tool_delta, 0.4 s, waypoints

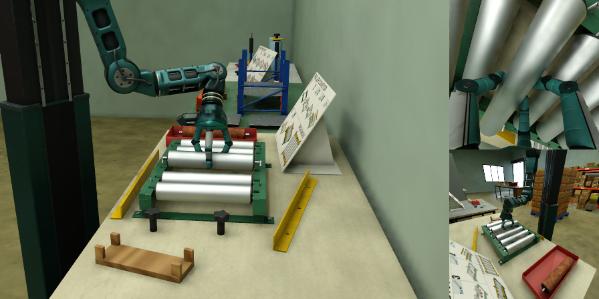R -35 454 1261, -1 100 -7, 8 7 99, 43, tips 0 -45 153, 19 11 147, -19 11 148. Base. Camera 551, 0 32 95, 100 -1 0

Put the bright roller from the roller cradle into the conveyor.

R501500502500500500485t500538486i479488488m521488487 B500500500
